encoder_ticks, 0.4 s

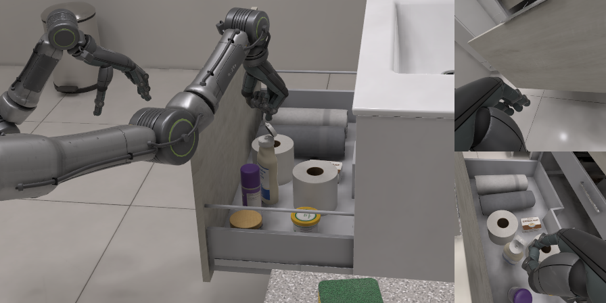R joints 73 -3 48 12 -99 29, 794 27 278, -38 15 -91, 92 0 -39, 0, tips 39 93 113, 35 131 144, 6 48 76, -12 45 70, -26 44 65. L joints 31 32 121 30 -110 24, 623 338 259, 0 0 -100, -100 0 0, 114, tips 18 13 147, 25 -124 148, 5 -124 149, -15 -125 145, -33 -123 122. Torso joints 385. Camera -63 -1275 1062, 45 75 -49, 83 -55 -7
2880,2014,2589,2180,919,2379,0,39,93,113,35,131,144,6,48,76,-12,45,70,-26,44,65,2402,2410,3426,2391,794,2322,114,18,13,147,25,-124,148,5,-124,149,-15,-125,145,-33,-123,122,385

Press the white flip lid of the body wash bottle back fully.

2909,2010,2527,2195,950,2391,0,39,93,113,35,131,144,6,47,77,-12,45,70,-26,44,65,2402,2411,3426,2392,794,2322,114,18,13,147,25,-124,148,5,-124,149,-15,-125,145,-33,-123,122,385
